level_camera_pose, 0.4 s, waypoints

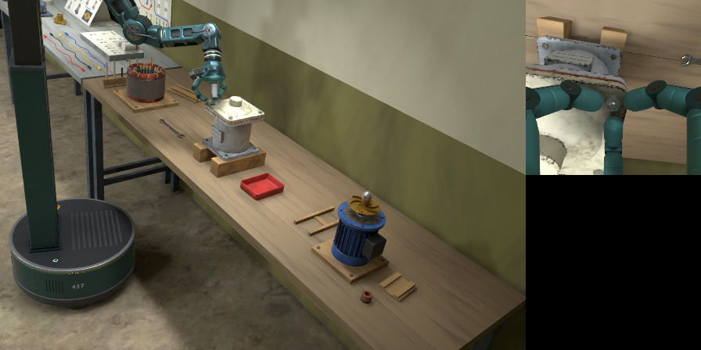R -92 757 1755, 1 100 0, -29 0 96, 23, tips 0 -20 136, 17 10 136, -17 10 137. Base. Camera 986, 7 51 86, 99 -13 0
R477689689501600500471500596023t500500500i500500500m500500500 B500500500

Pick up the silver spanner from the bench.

R477683689500600500488500599024t500499501i500501500m499500499
